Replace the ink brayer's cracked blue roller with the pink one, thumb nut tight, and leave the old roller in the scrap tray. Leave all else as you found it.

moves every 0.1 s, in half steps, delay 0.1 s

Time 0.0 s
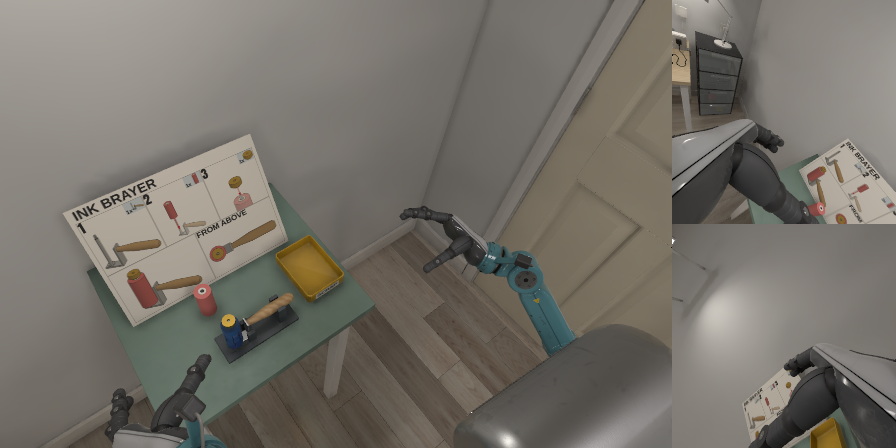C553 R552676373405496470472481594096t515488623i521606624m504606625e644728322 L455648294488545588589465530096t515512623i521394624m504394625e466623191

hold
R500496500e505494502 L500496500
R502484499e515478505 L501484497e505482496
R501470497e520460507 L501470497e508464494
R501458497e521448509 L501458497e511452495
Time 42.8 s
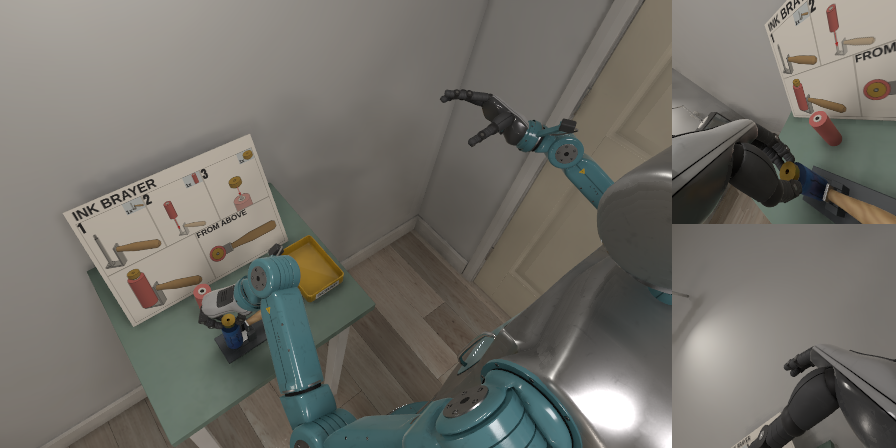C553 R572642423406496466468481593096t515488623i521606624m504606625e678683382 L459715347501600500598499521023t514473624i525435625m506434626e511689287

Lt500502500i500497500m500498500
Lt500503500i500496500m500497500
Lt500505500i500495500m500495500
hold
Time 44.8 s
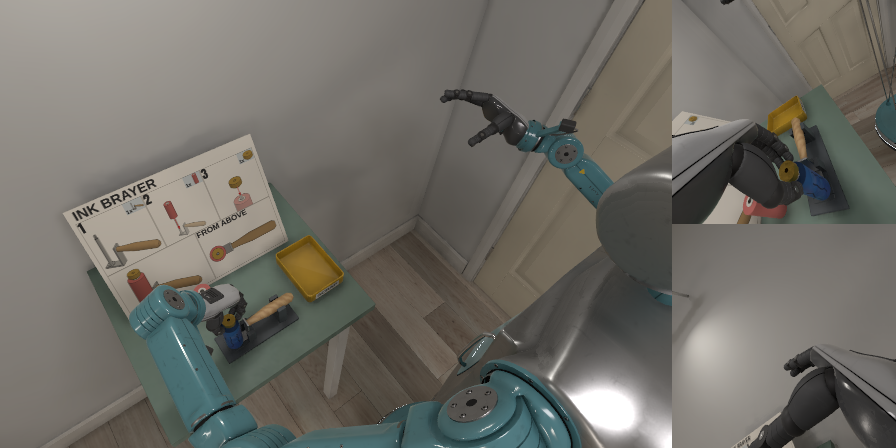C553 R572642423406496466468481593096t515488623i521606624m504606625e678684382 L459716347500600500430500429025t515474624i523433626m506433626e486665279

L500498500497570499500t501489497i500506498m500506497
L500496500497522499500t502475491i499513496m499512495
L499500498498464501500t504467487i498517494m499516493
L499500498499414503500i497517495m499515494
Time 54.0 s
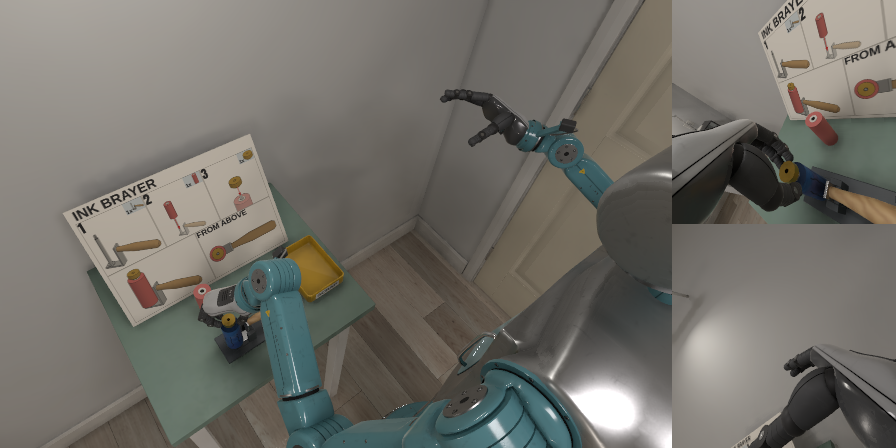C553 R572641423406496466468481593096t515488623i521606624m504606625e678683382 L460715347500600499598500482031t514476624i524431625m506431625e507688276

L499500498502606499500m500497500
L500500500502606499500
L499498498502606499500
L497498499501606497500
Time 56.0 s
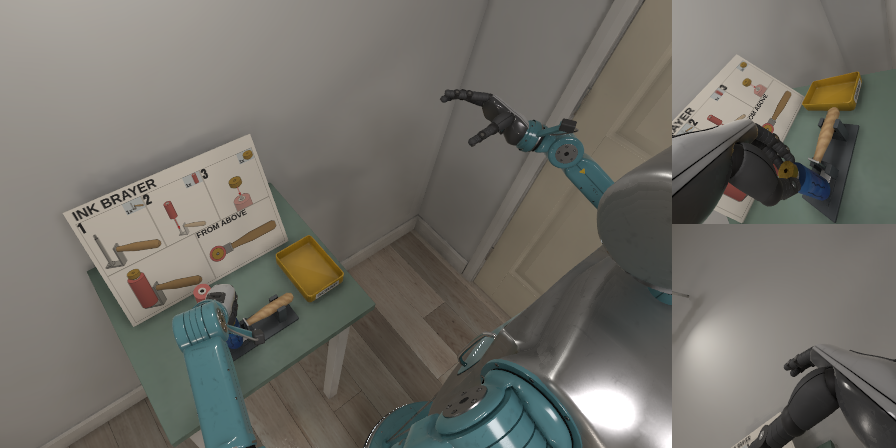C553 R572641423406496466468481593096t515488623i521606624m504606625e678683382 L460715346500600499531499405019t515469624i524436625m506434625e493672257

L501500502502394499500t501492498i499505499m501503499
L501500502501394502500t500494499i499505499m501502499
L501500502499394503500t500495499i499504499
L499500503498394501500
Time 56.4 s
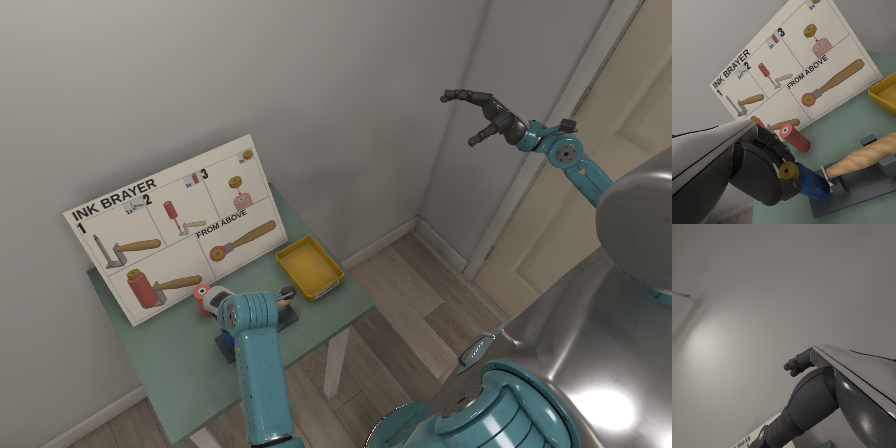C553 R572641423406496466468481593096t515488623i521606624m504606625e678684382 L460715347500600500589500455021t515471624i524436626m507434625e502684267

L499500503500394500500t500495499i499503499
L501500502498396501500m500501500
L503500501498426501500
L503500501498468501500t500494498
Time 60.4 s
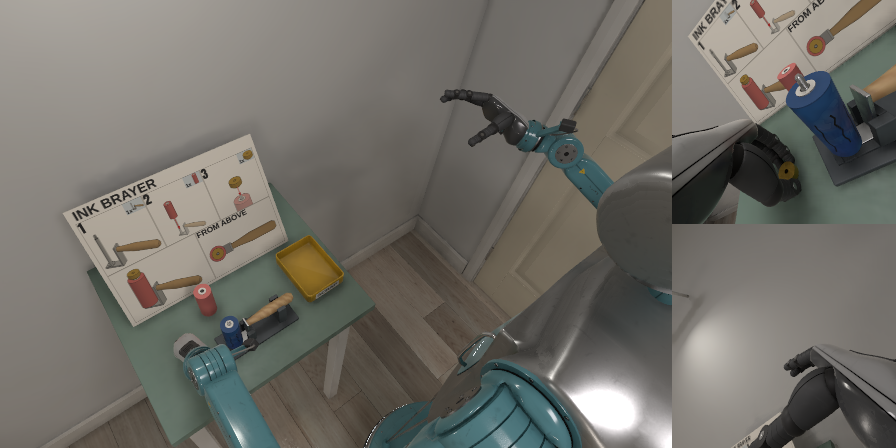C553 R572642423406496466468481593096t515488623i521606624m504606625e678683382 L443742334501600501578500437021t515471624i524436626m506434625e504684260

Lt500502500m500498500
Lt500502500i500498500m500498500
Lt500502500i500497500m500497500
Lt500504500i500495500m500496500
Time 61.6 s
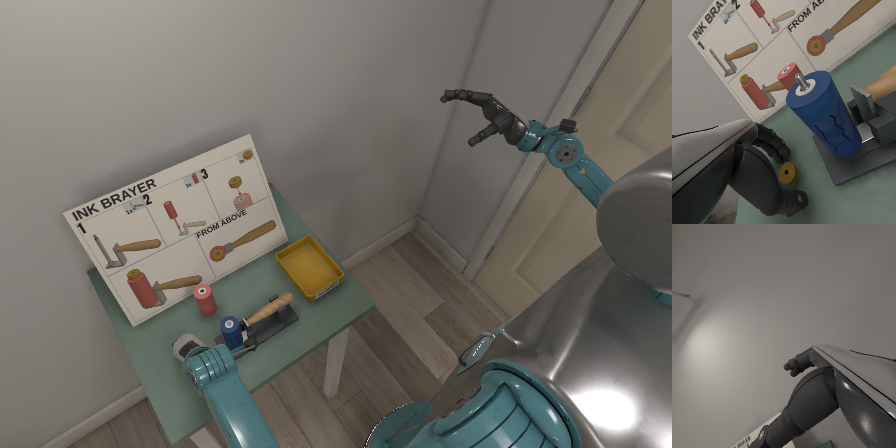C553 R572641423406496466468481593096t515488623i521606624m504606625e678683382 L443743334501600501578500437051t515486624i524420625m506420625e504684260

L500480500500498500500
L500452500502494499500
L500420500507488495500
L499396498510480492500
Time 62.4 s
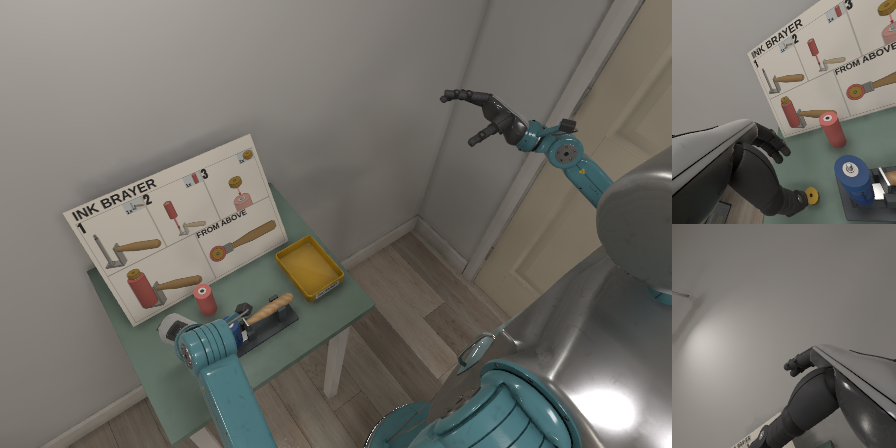C553 R572641423406496466468481593096t515488623i521606624m504606625e678683382 L446710336507598520594501466051t515486624i524420625m506420625e503683258

L557482539534444492500
L560508540531450496500e569550534
L551536533521466498500
L531558522
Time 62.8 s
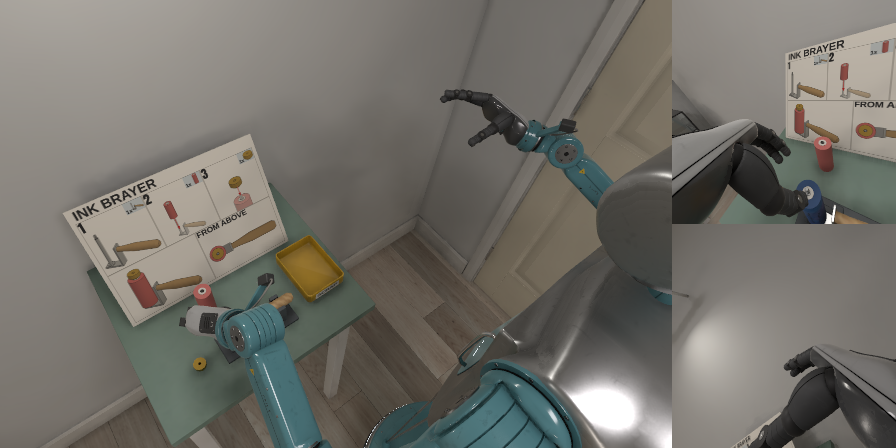C553 R572642423406496466468481593096t515488623i521606624m504606625e678683382 L458710345500591542600500501051t515486624i524420625m506420625e516693265

L514566512
L506562504500500500500
L502540499
L502516499
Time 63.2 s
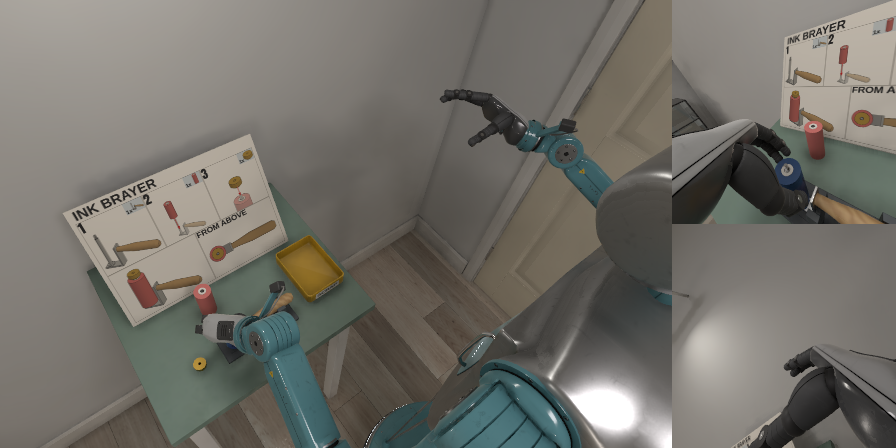C553 R572641423406496466468481593096t515488623i521606624m504606625e678683382 L460722346499591542600500502051t515486624i524420625m506420625e522695264

L500504500
hold
Lt500499500i500501500
Lt500493500i500507500m500506500
L498498501t500492500i500508500m500508500
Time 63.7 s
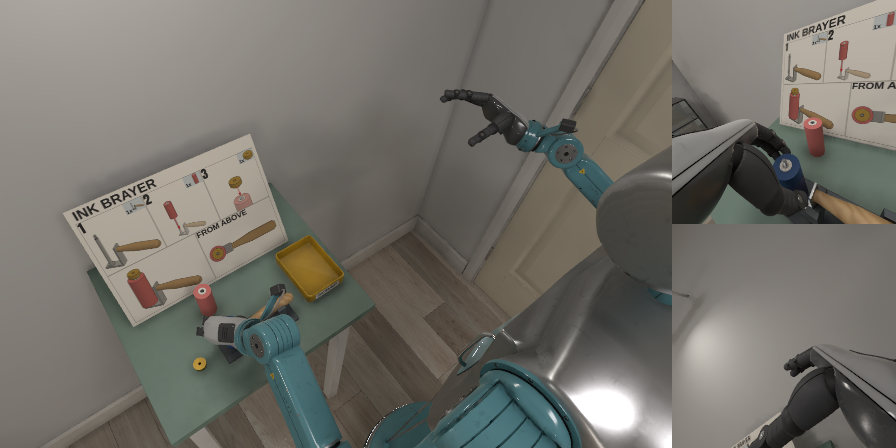C553 R572641423406496466468481593096t515488623i521606624m504606625e678683382 L460723346499591542600500502051t515486624i524420625m506420625e522695264

Lt501482497i499508499m500508498
Lt500499500i500501500m500501500
Lt500498501i500504501m500503501
Lt501484496i499508499m500509498
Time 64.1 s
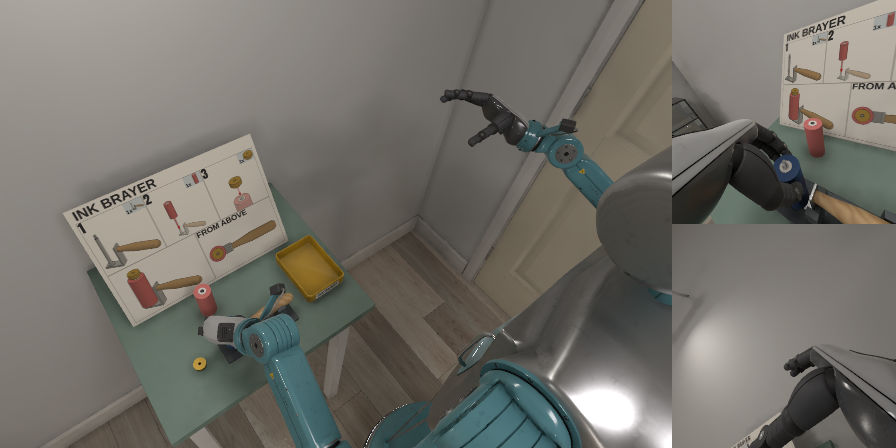C553 R572642423406496466468481593096t515488623i521606624m504606625e678683382 L459723347499591542600500502035t516477624i524427625m506427624e522695265

Lt504460484i498521494m499520493
Lt507449471i497527489m499526487
Lt505456478i498522492m499523490
Lt504461483i497520494m500521493
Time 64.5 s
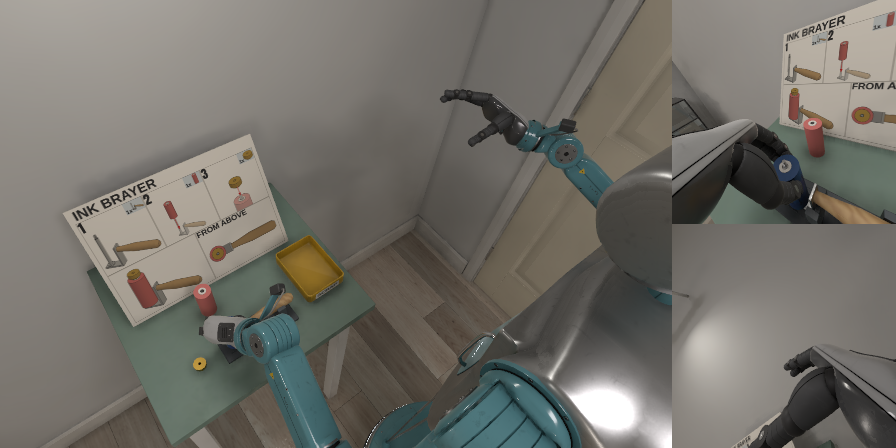C553 R572642423406496466468481593096t515488623i521606624m504606625e678683382 L460723347499591542600500502028t516473624i524431625m506429624e522695265

Lt502468487i497516495m500517494
Lt501475491i498513497m501514496
Lt500482495i499509498m500510497
Lt499489497i500506499m500507498
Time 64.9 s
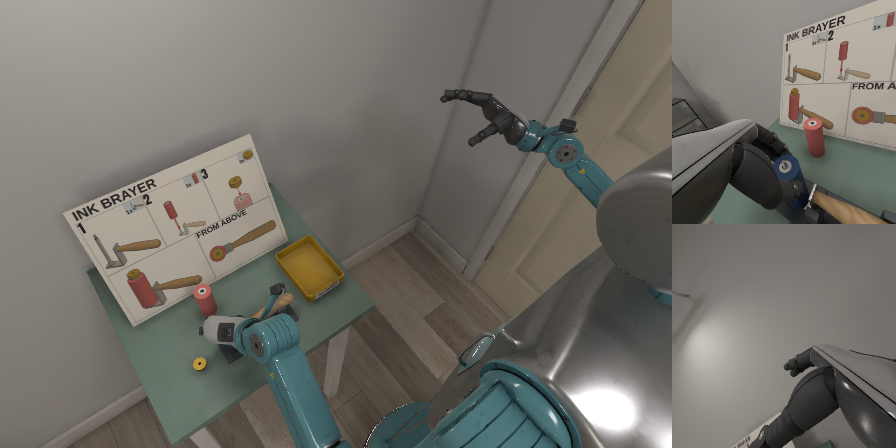C553 R572642423406496466468481593096t515488623i521606624m504606625e678683382 L459723347499591542600500502029t516474624i524431625m506429625e522695265

L500486500t499493498i499504499m500505499
L502464499t499495499i499503499m500504499
L500440500t500495499i499502499m500503499
L500422500t500492499m500505499e471486508
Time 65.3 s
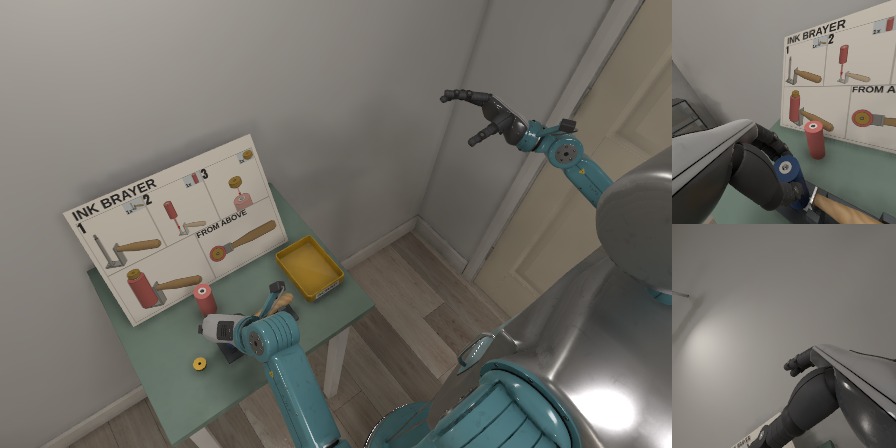C553 R572642423406496466468481593096t515488623i521606624m504606625e678683382 L460718346499591542600500502031t515476624i523431625m506429625e520695265

L500412500t501486497i500505499m500507498e464484513
L500410500t502479495i499509499m500510497e463484520
L504412505t502479494i499509498m500511496e464484528
L509414511500502500500t502481495i499509498
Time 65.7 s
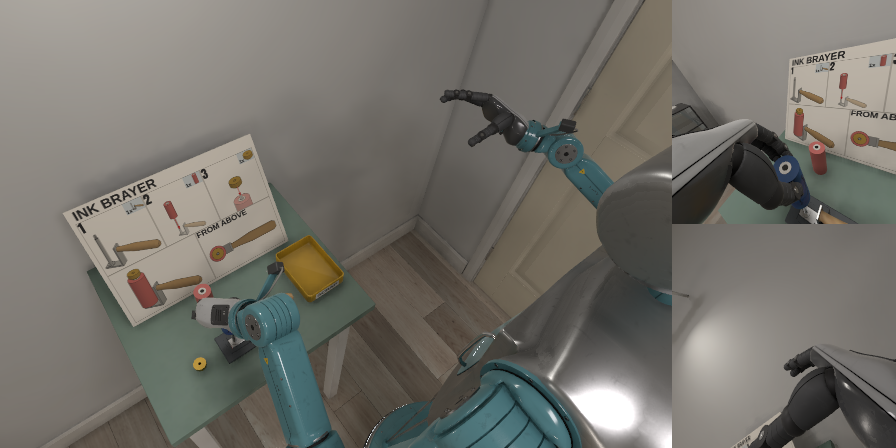C553 R572642423406496466468481593096t515488623i521606624m504606625e678683382 L460699346499591542600500502030t515475624i524431625m506429625e512691269

L528438536500508500500t501485496i499507498m500509497
L552472567500516500500t501488497i499505499m500507498
L569496586500520500500t501490498i499504499
L574510593500520500500t501491498m500506498
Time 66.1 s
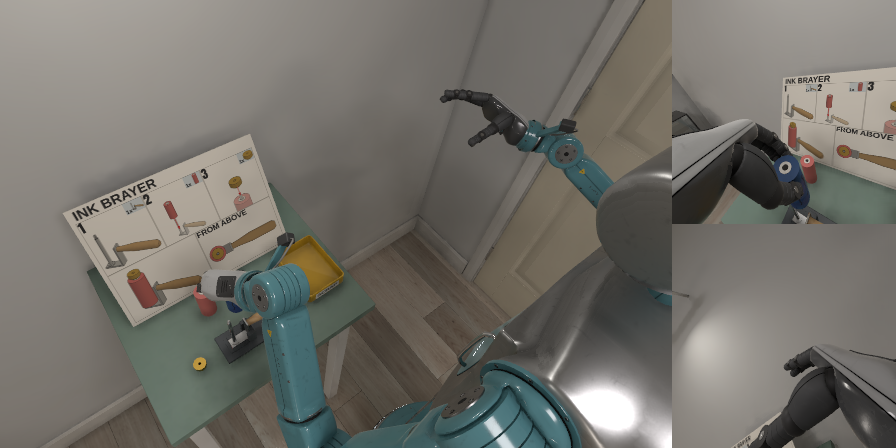C553 R572641423406496466468481593096t515488623i521606624m504606625e678683382 L468689357502591542600500494030t515475624i524431625m506429625e511690281

L574516593500520500500
L574516593500520500500e519498555
L573526591502520499500t501489498
L571540587502518499500t501488497m500507498e514496538
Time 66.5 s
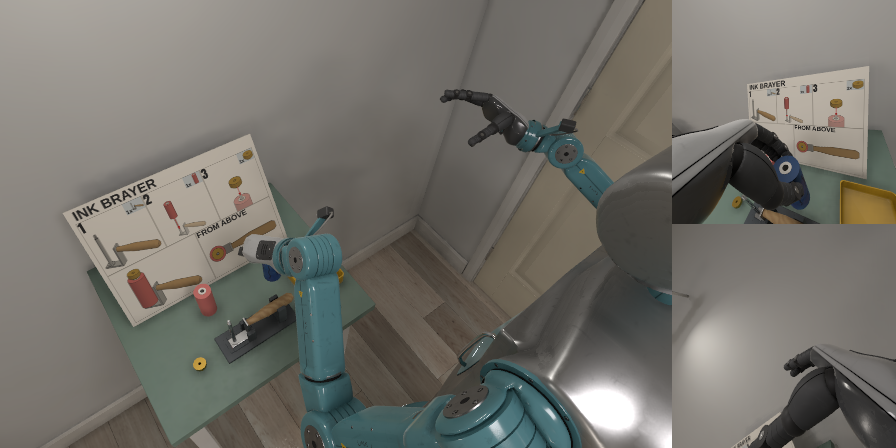C553 R572641423406496466468481593096t515488623i521606624m504606625e678683382 L484692377508591541598500479031t515476624i523431625m506429625e515690293

L562562576502514499500i500505499e510498524
L550580563502510499500e505500511
L537582543t501487497e504500505
L522568526t501486497m500508498e509504501
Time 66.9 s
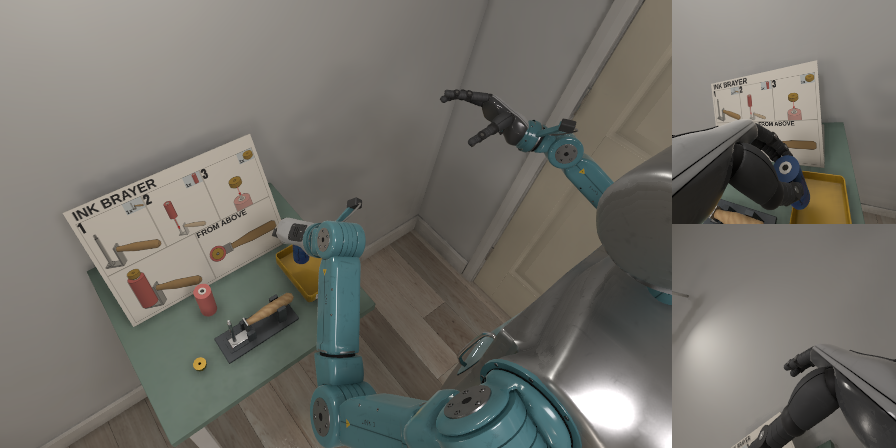C553 R572642423406496466468481593096t515488623i521606624m504606625e678683382 L497706392512591540595500470030t515476624i524431625m506429625e517690297

L511544511
L503518503
L500502500500500500500t501488497
Lt501489498m499507498
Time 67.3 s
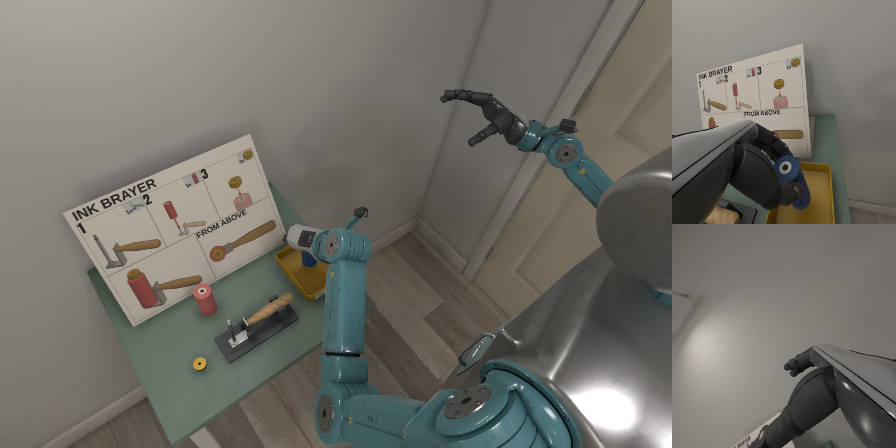C553 R572642423406496466468481593096t515488623i521606624m504606625e678683382 L499714395512590541595500470030t515475624i524431625m507429625e518690296

Lt501490498i499504499
L503512501498500501500e493496499
L506530504496500502500t501490498m500506498e487494499
L505536502e491496499
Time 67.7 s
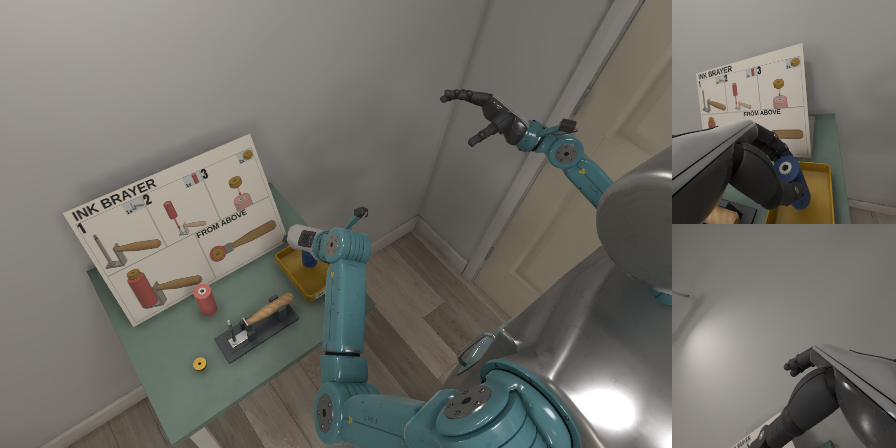C553 R572641423406496466468481593096t515488623i521606624m504606625e678683382 L499716395512591540595500470030t516476624i524431625m506429625e517690297

L505532502498500501500
L503530501t501489498
L502530499
L500520500
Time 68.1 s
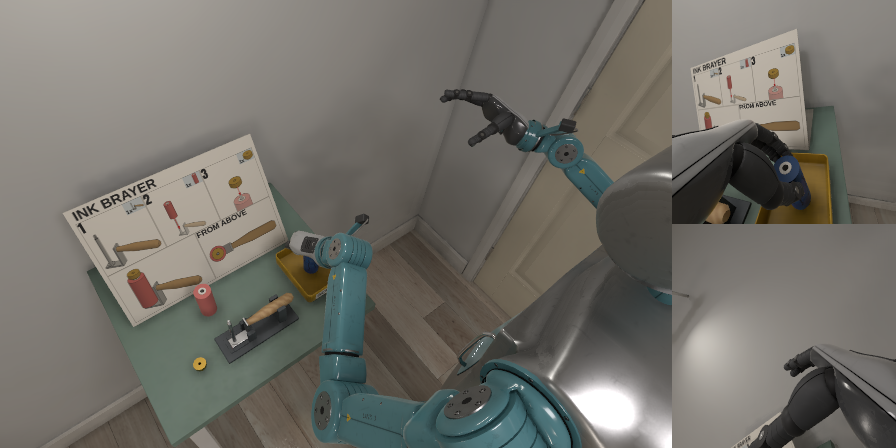C553 R572641423406496466468481593096t515488623i521606624m504606625e678683382 L500723395512592538595500470031t516476624i524431625m506429625e518690296

hold
Lt501490498
Li500503499
Lt500492499i500503500m500505499
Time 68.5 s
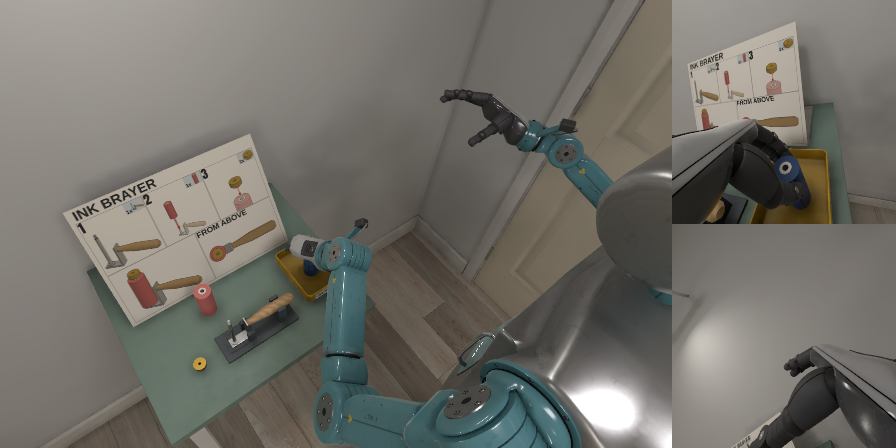C553 R572642423406496466468481593096t515488623i521606624m504606625e678683382 L500725395512592538595500470031t516476624i524431625m506430625e518690296

Lt500496499i500501500m500502499
Lt499500500i499500500m500499500
Lt500501500i500499500
Lt500502500i500498500m500498500
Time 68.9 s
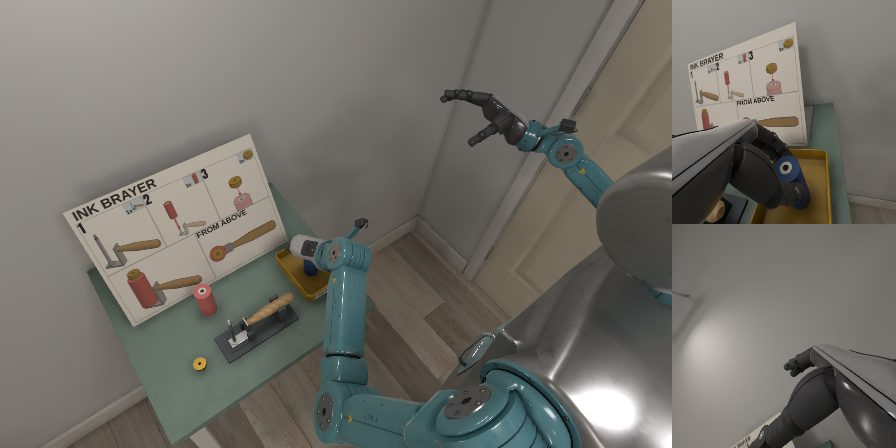C553 R572642423406496466468481593096t515488623i521606624m504606625e678683382 L500725395512592538595500470033t516477625i524430625m506428625e518690296

Lt500502500i500498500m500498500
Lt500504500i500496500m500496500
Lt500509500i500491500m500491500
Lm500493500
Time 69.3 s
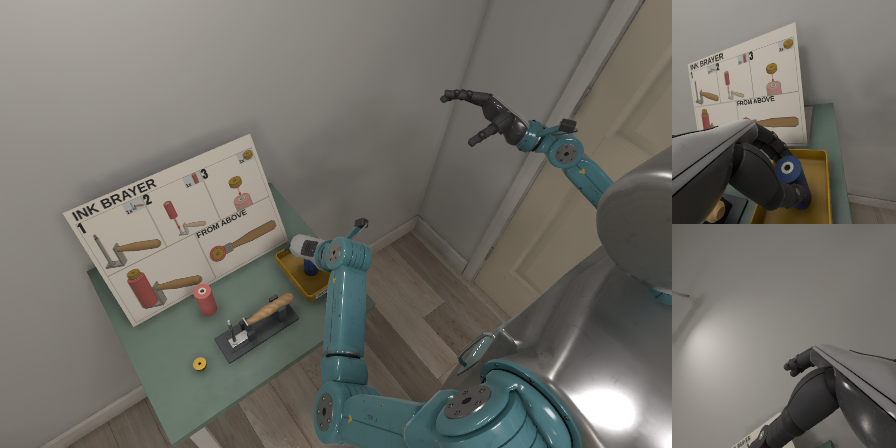C553 R572642423406496466468481593096t515488623i521606624m504606625e678683382 L500725395512592539595500470039t515480625i524427625m506425625e518690296

hold
hold
Li500499500
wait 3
L500484500
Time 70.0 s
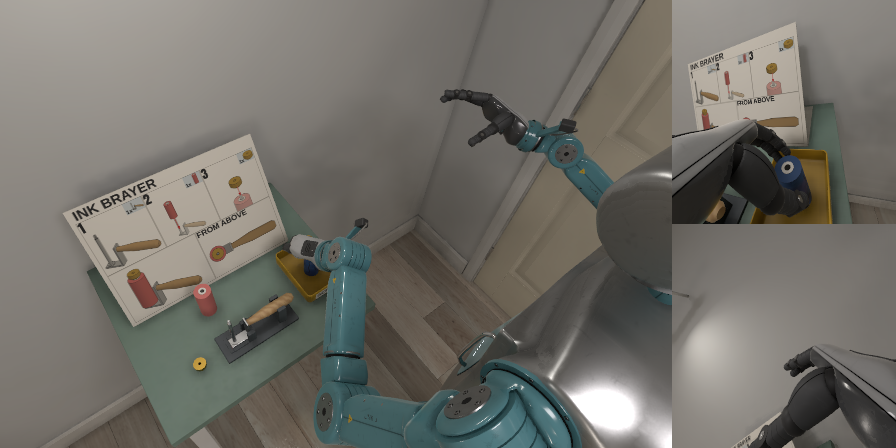C553 R572642423406496466468481593096t515488623i521606624m504606625e678683382 L500725395512592538595500470053t516487625i524420625m506419625e518690296

L500460500
L497434497500502500500
L490420496502504499500
L460434482496512500500e454476493
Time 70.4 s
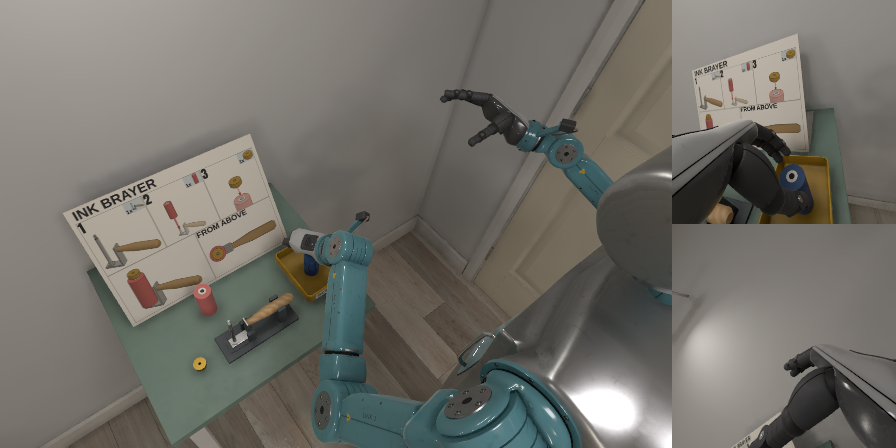C553 R572641423406496466468481593096t515488623i521606624m504606625e678683382 L500715395512591539595501469053t516487625i524420625m506419625e515689297

L425466466486522504500e432466477
L400488457482528508500
L395500455480530508500
L396504454480532510500
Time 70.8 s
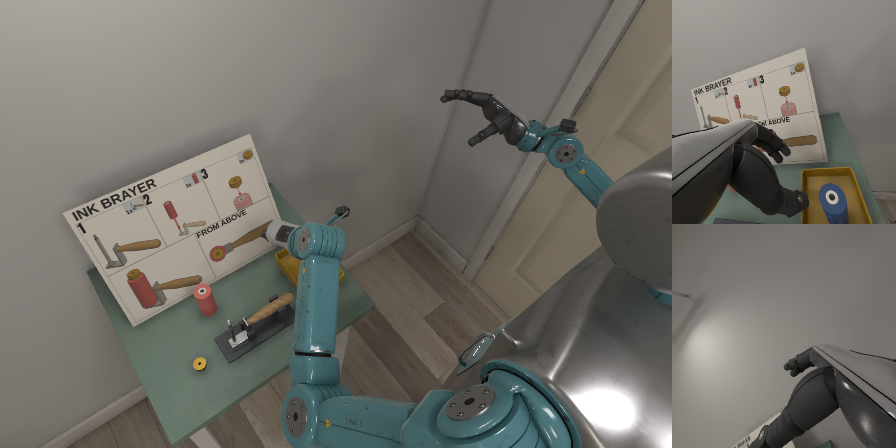C553 R572642423406496466468481593096t515488623i521606624m504606625e678684382 L483708387514595527589500454053t516487625i524419625m506419625e501681291

L398504454483532511500
L397504452484530513500
L397506452482530514500
L403508454485530515500
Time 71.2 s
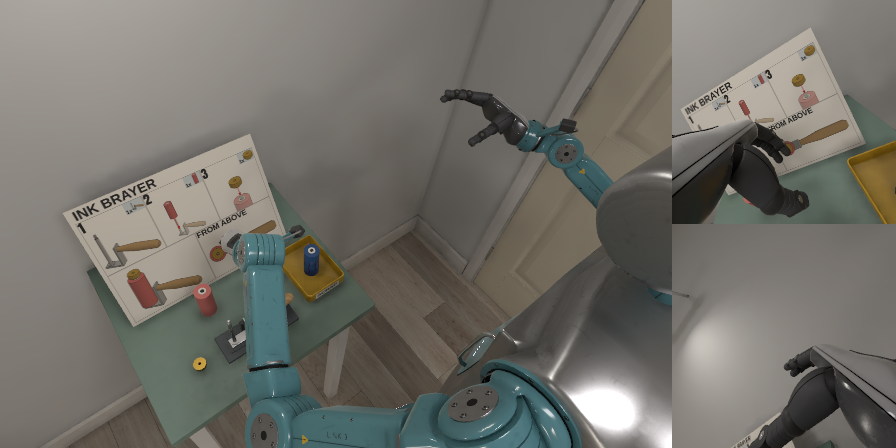C553 R572641423406496466468481593096t515488623i521606624m504606625e678684382 L461709377510599511576500435053t516487625i524419625m506419625e491672284

L409510458486528514500
L427518466489522511500
L449524478493516509500
L473520487496508506500
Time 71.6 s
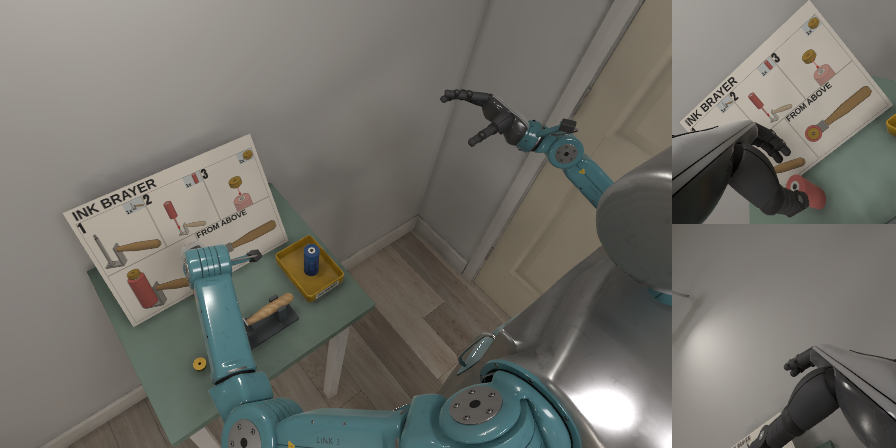C553 R572641423406496466468481593096t515488623i521606624m504606625e678684382 L443712368502600501562500422053t516487625i524419625m506419625e487667283

L491508495
hold
hold
L500520500
